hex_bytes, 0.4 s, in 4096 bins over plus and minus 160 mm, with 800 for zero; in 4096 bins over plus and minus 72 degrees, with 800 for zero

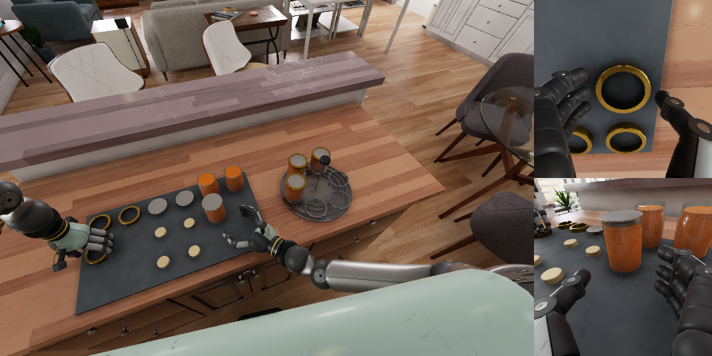R -103 676 317, -83 13 55, 55 0 84, 78, tips 0 -49 144, 23 47 147, 0 47 147, -23 46 146. L -546 695 230, 0 100 -1, -97 0 -23, 78, tips 0 48 145, 23 -48 147, 0 -47 147, -23 -47 147. Base. Camera 739, 0 80 59, 100 0 0

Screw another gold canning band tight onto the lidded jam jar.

80080080080080080060A8008008008008008008008008008008008007E28018BB80080080093780080480080084B800800846800800845800800800800
